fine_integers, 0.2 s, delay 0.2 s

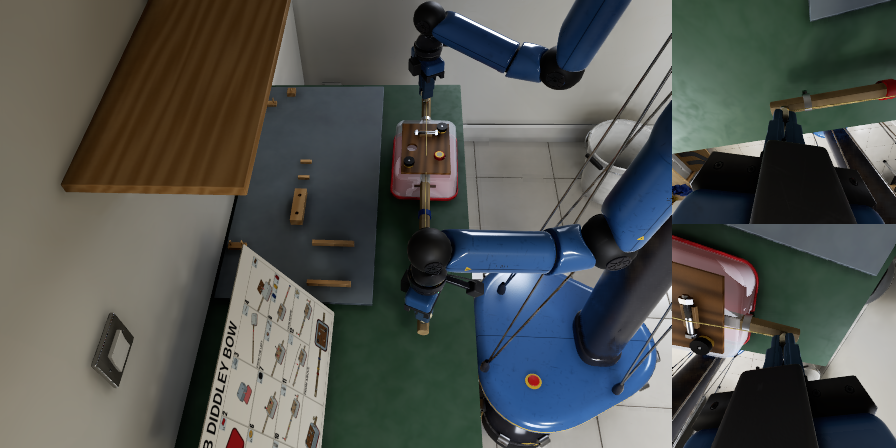R 425 -374 100, -1 -1 -100, 42 -91 0, 7. L 438 279 98, -1 0 -100, -39 -92 0, 7. Base. Camera 493 830 1142, 11 -59 -80, -99 -8 -8
42505,-37414,10003,30645,6812,-207,662,43836,27871,9771,30788,-6234,-123,663,0,0,0

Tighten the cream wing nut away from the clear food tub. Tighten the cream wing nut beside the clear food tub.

42469,-37106,10120,24415,19799,-87,0,43890,27475,9799,30359,8136,-149,0,-3,1,3
